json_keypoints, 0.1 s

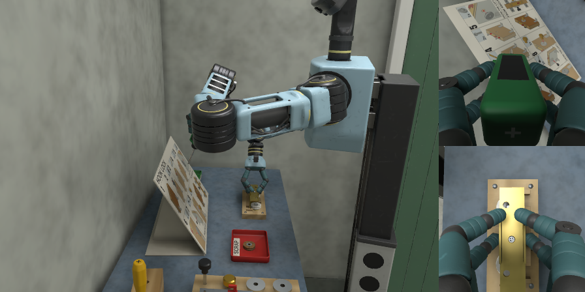R 311 -152 80, -13 50 -86, 97 26 0, 8, tips 18 -14 128, 19 11 128, -19 23 131, -19 -22 131. L 452 58 360, 41 -29 -86, -81 31 -49, 35, tips 18 26 130, 19 -25 130, -19 -24 130, -19 24 130. Base. Camera 47 1083 706, 30 -89 -33, -95 -32 1
{"right": {"points": [326.8, -211.7, 182.6, 297.4, -155.8, 79.5, 324.8, -148.5, 79.6], "thumb": [18.3, -14.0, 128.1], "index": [18.6, 10.6, 127.5], "middle": [-18.6, 23.1, 130.8], "ring": [-18.6, -22.1, 130.9]}, "left": {"points": [402.5, 93.1, 464.0, 429.5, 67.1, 346.7, 474.3, 49.9, 373.8], "thumb": [17.7, 26.0, 130.1], "index": [18.6, -25.4, 130.1], "middle": [-18.6, -24.2, 130.1], "ring": [-18.6, 23.7, 129.8]}, "base": [0.0, 0.0, 0.000]}

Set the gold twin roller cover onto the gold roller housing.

{"right": {"points": [326.8, -211.3, 179.0, 297.9, -155.1, 76.0, 325.3, -148.1, 76.1], "thumb": [18.2, -13.8, 128.0], "index": [18.6, 10.3, 126.8], "middle": [-18.6, 9.8, 126.7], "ring": [-18.6, -9.5, 126.6]}, "left": {"points": [402.1, 93.7, 464.8, 435.2, 65.2, 351.3, 467.8, 52.7, 371.0], "thumb": [17.2, 2.0, 121.7], "index": [25.6, 12.6, 110.1], "middle": [-11.6, 9.9, 114.1], "ring": [-11.6, -11.3, 111.8]}, "base": [0.1, -0.2, 0.000]}
